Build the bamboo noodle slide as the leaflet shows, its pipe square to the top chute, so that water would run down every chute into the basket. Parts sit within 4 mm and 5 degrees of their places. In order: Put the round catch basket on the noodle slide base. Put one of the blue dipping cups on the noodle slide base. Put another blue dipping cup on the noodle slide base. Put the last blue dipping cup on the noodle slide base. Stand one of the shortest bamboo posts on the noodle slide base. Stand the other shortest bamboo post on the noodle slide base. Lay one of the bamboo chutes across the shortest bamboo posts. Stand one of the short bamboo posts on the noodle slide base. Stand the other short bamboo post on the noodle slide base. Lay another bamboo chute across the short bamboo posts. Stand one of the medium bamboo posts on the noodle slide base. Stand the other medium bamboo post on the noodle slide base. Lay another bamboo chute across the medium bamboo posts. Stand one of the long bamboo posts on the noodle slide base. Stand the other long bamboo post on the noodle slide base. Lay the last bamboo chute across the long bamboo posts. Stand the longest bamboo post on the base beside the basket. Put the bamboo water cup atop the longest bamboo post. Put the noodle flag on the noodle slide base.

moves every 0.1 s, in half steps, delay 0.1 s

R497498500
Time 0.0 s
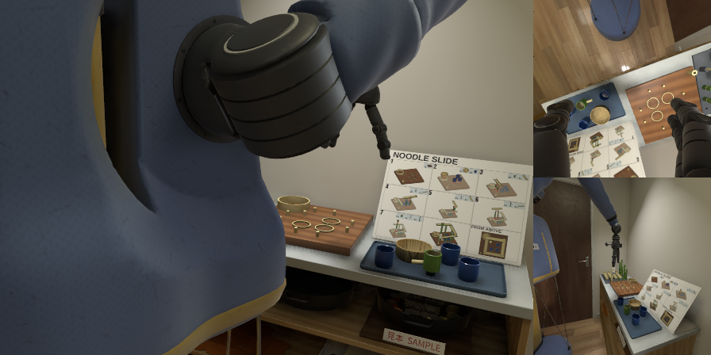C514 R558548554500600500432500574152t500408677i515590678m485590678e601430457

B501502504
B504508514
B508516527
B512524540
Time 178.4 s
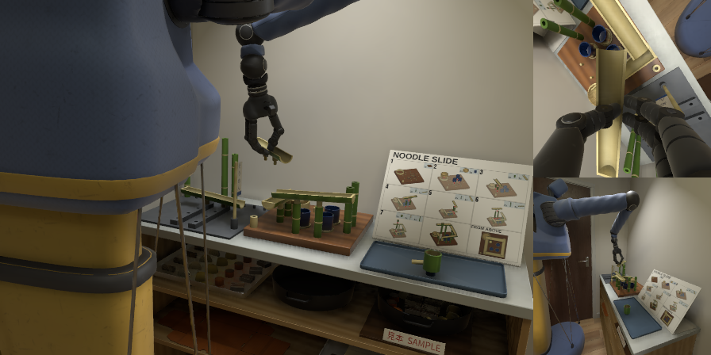C514 R506564618518597518410524464000t500488676i515510677m485510678e579433567

R593500468500538500500e559508440
R592500470500536500500e553506440
R592498470500536500500e544488442
R590498469500538500500e538474442
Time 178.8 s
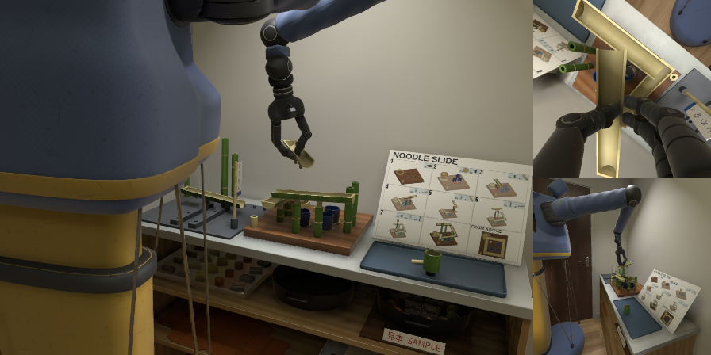C514 R527565612522597512403523490000t500488676i515510677m485510678e591433554

R592496470500538500500e542486438
R592498470500538500500e548506435
R593498468500538500500e546512433
R592498470500536500500
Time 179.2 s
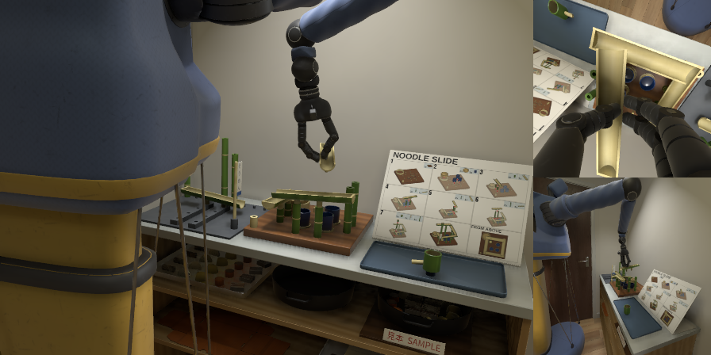C514 R547565605523597505404522518000t500488676i515510677m485510678e600431540

R585500471500534500500
R576502474499532499500
R548512483499520499500
R521520493500510497500
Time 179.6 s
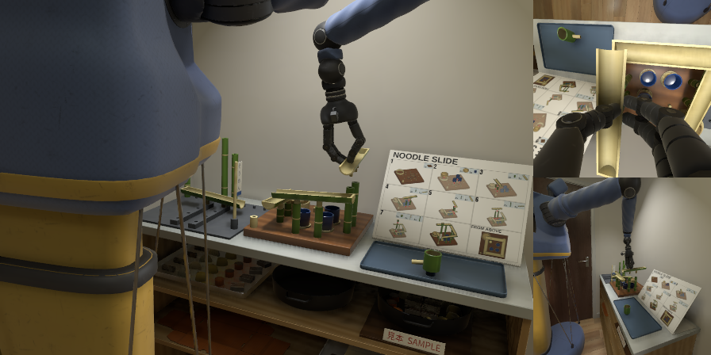C514 R563566600523597500410521538000t500488676i515510677m485510678e607435528

R503518497
R497512497e501506501
R497506497e503502497
R497502497
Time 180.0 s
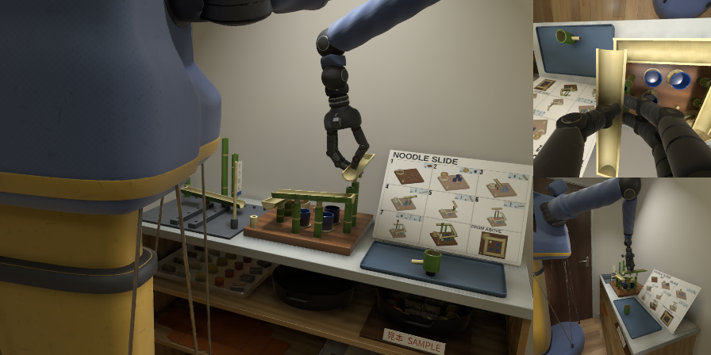C514 R564570600524597500411522540000t500488676i515510677m485510678e607436529

hold
hold
R497498500
hold
hold
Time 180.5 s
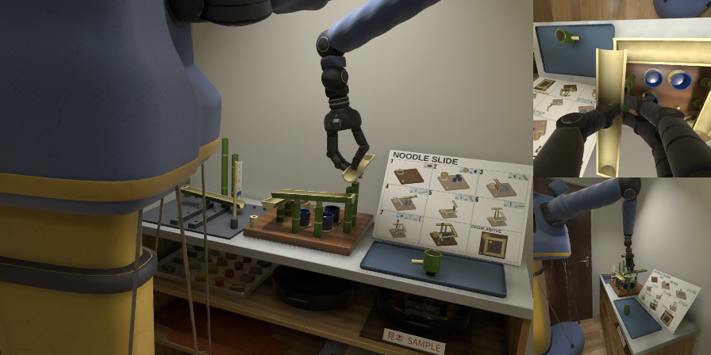C514 R564571600524597500411522540000t500488676i515510677m485510678e607436530

hold
R492498500
R486502503
R484504504
R486504503
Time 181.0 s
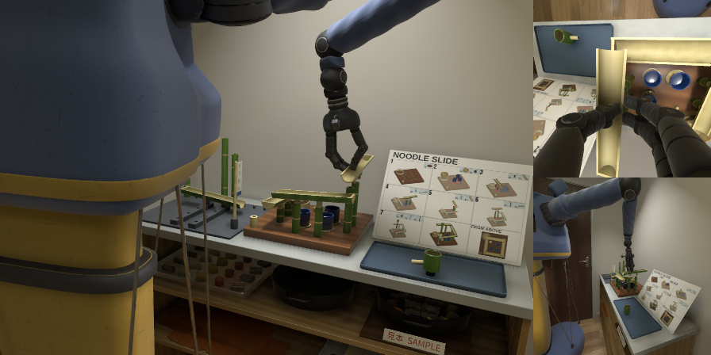C514 R563571600524597500411523539000t500488676i515510677m485510678e606437532

R490502501
R493500499503500500500
R496500499
R497504497
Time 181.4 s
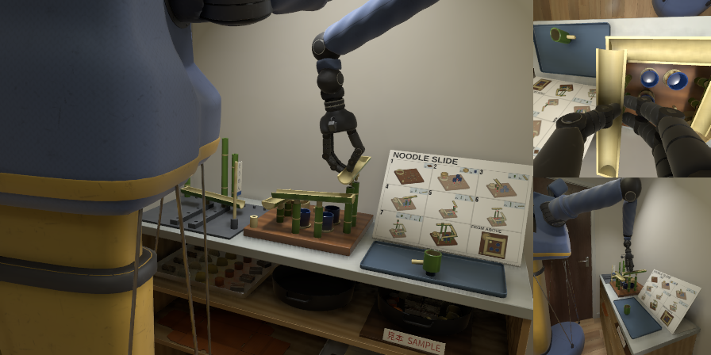C514 R561572601524597500411522540000t500488676i515510677m485510678e606438532

R499506499
R497506500
R496508499
R497510497
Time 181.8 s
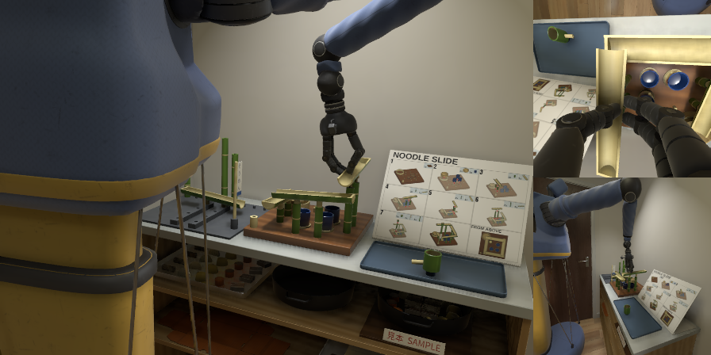C514 R561574601524597501411522540000t500488676i515510677m485510678e606439533

R497512497
R499510499
R497506500
hold
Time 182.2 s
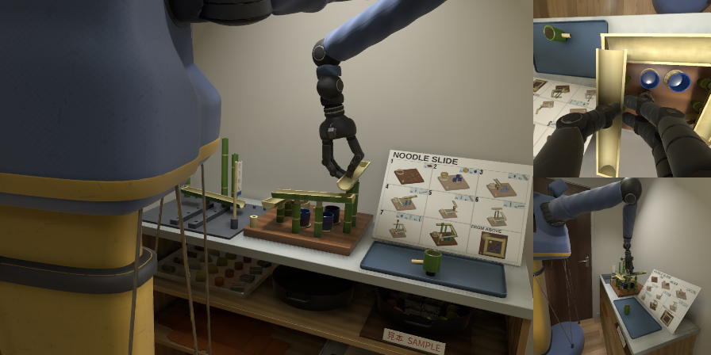C514 R562577601524597501411522540000t500488676i515510677m485510678e606440534

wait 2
Rt500506497i500495498m500494498
Rt500499500i500499500m500499500
Rt500499500i500502500m500502500
Rt500498500i500503500m500503500
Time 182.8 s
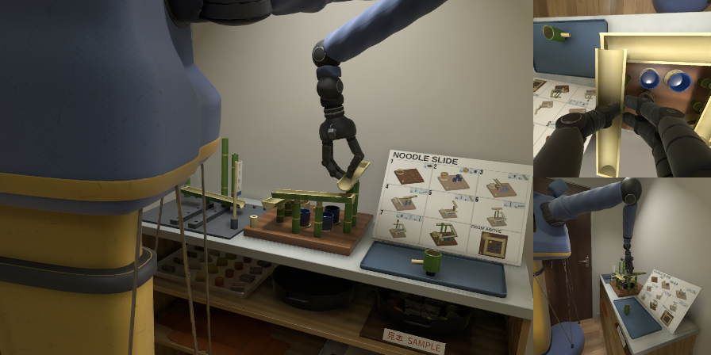C514 R561577601524597501411522540001t500486676i515510678m485510678e606440534

Rt500497500i500504500m500504500
Rt500495500i500506500m500506500
R497496497
hold
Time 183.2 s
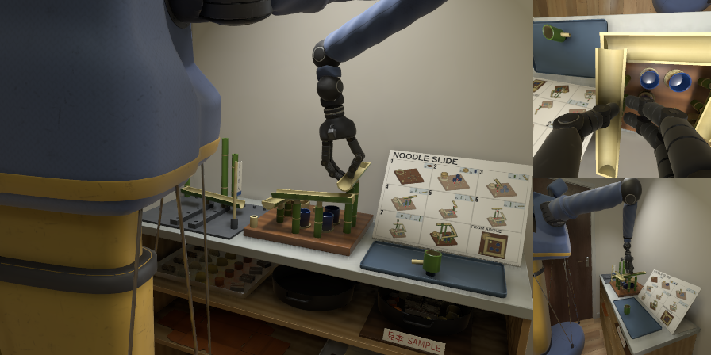C514 R561578601524597501411522540010t500482676i515515678m485515678e606440534

R497488497m500502500
R499472499e500486494
R487456507499494501500
R469444520499486501500
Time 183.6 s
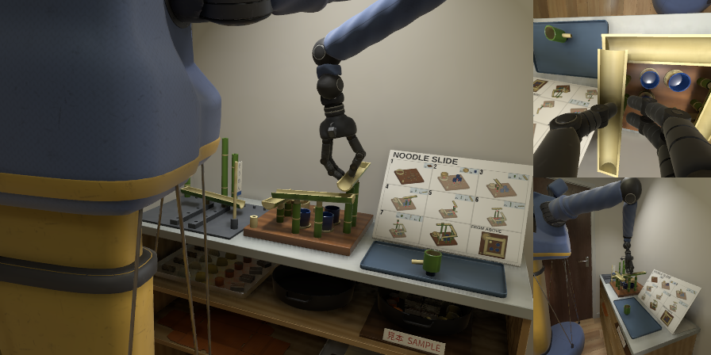C514 R561574601524597501411522539014t500481676i515517678m485518678e606437533

R452452534497478503500t500492500i500508500m500508500
R438470548497470506500e473482538
R428488555497466506500
R427494557499464507500
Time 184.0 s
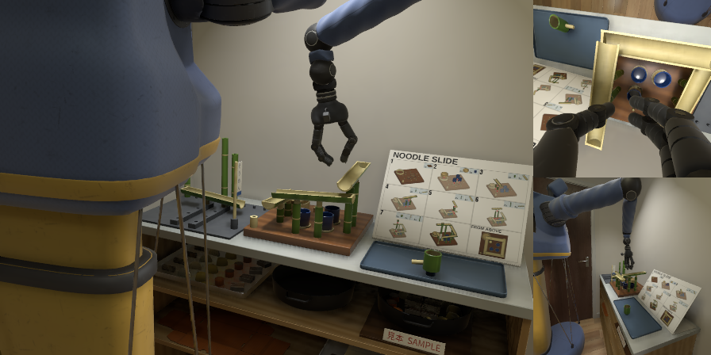C514 R551566610521598503404520522027t500474676i515524678m485524678e600433541

R425496555499462507500
R427498554499462507500e465498550
R428496555499464507500
R428496555499464507500
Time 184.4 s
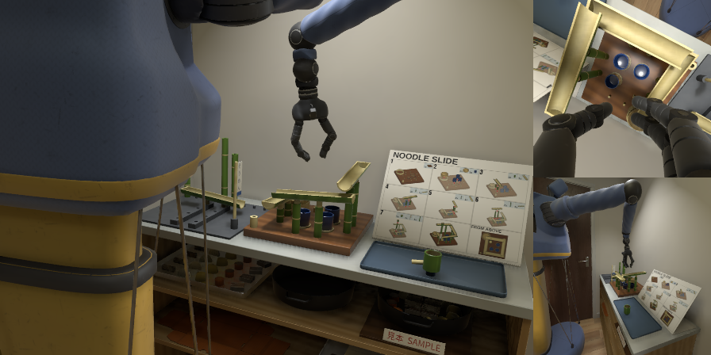C514 R535566622515599506401515494030t500473676i515525678m485526678e592432553

R427498557499464507500
R425496555499464507500e458502548
R427496557499464507500
R427496557497464506500
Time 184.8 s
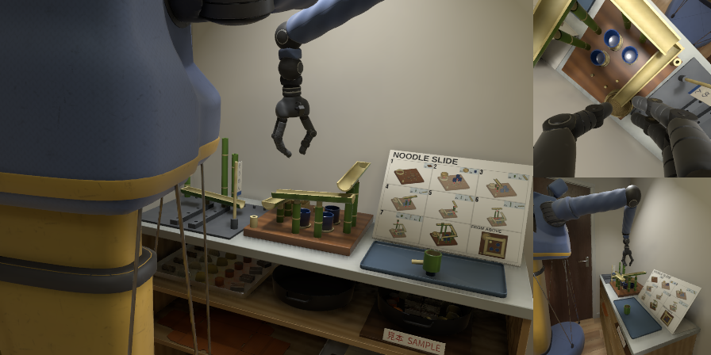C514 R520566635508599507406510468030t500473676i515525678m485526678e582432564

R425496555496464504500
R424496557496464504500e439502555
R427496557496464504500e434500555
R427496557496464501500e432504554
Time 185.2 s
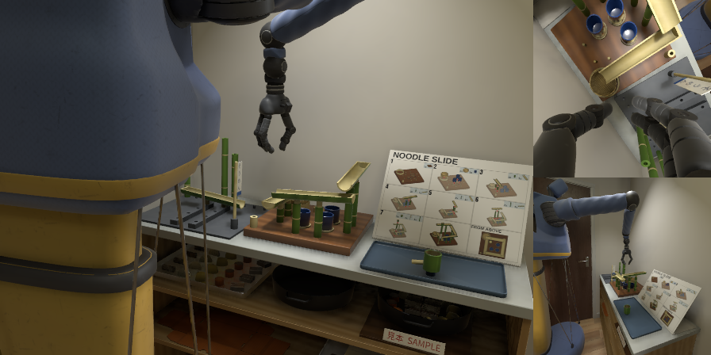C514 R504566647503600505417505444030t500473676i515525678m485526678e569431576

R425496555496462501500e425506555
R427498557494464503500e422504553
R425496558496464504500
R425496558496464504500
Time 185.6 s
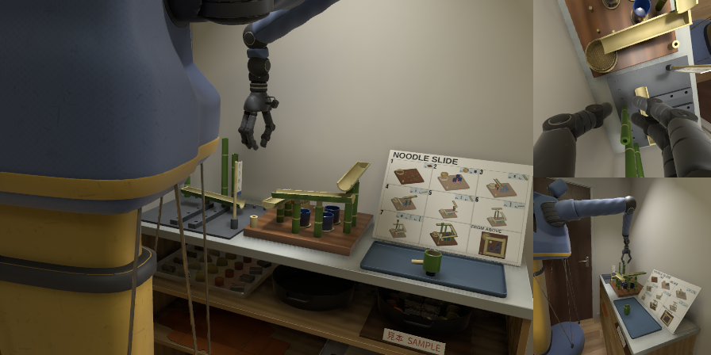C514 R489566660501600500436501423030t500473676i515525678m485526678e552432587

R430496554497464503500
R432498551496468501500
R446506540497474503500
R469518520499486501500e456516521
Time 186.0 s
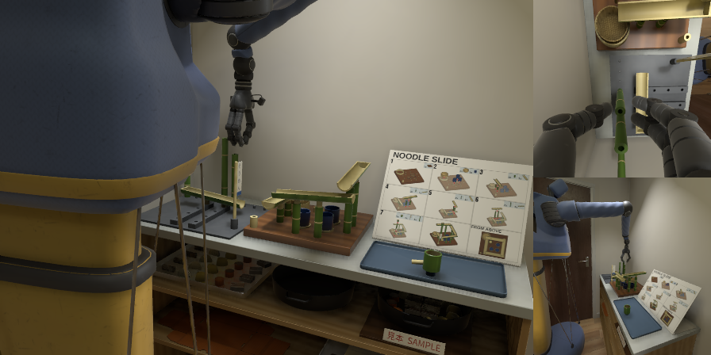C514 R474566672499600496457496410030t500473676i515525678m485526678e535433596

R492522503
R499514499
R499508499
R497506500
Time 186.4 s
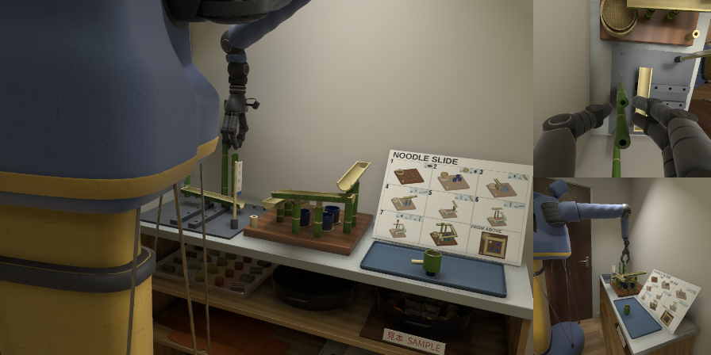C514 R472571673498600496460495408030t500473676i515525678m485526678e533435597

hold
hold
R497498497
hold
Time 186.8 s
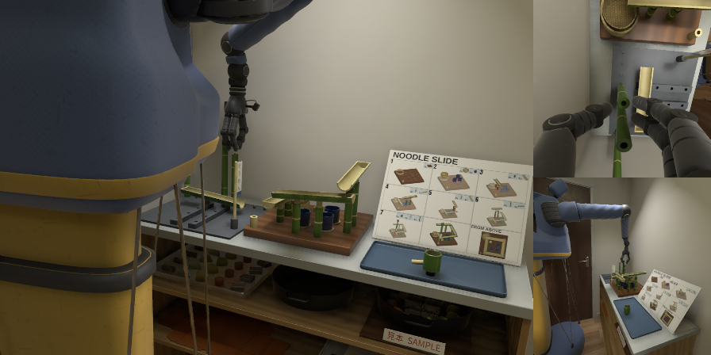C514 R472572673498600496460496408030t500473676i515525678m485526678e533436597

hold
hold
R497508497
R497520497
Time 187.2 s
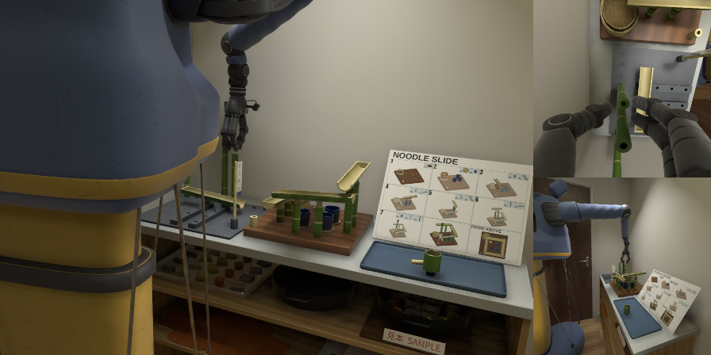C514 R472572673498600496460496408030t500473676i515525678m485526678e533436597

R499534496
R497542497
R497542497
R499536499
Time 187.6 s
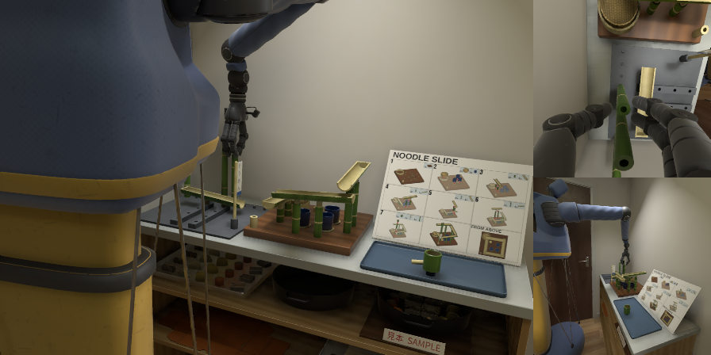C514 R472580673498600496460495408030t500473676i515525678m485526678e532442599

R500528497
R499516499
R497506497
hold
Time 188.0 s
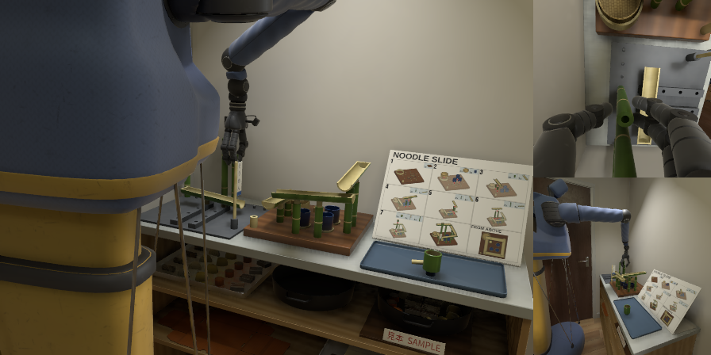C514 R472585673498600496460496408030t500473676i515525678m485526678e532445599

Rt500503500i500497500m500496500
Rt500510500i500491500m500495500
Ri500496500
Rt500504500i500496500m500495500
